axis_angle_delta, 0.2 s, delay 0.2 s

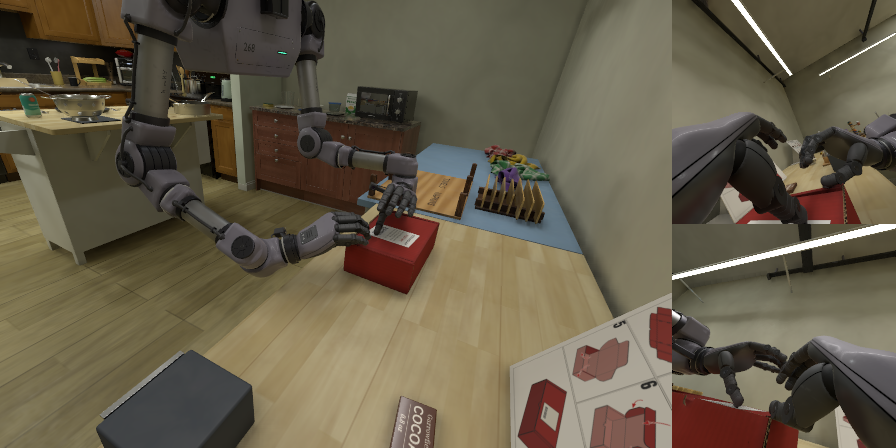R 421 -109 928, 65 70 -28, 40 -1 92, 23, tips 16 29 124, 22 67 125, 5 67 125, -13 68 122, -32 68 109. L 449 -54 950, -1 -85 -53, -29 51 -81, 86, tips 12 1 125, 25 -100 125, 5 -101 126, -16 -101 122, -39 -99 105. Base. Camera 640 -672 1241, -40 81 -44, 88 47 7

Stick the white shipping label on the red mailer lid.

right position: -0.1 0.2 -0.8; rotation: -0.48 0.16 -0.86 0.3; gripper: 5.3; thumb: -0.6 -2.9 0.1; index: 0.0 0.0 0.0; middle: 0.0 0.0 0.0; ring: 0.0 0.1 0.0; little: 0.0 -0.1 0.0
left position: 4.8 2.6 0.9; rotation: -0.50 0.86 -0.13 0.7; gripper: 9.6; thumb: 0.4 2.0 -0.5; index: 0.0 0.0 0.0; middle: 0.0 0.0 -0.1; ring: 0.0 0.0 0.0; little: 0.0 0.0 0.0
base: 0.0 0.0 0.0
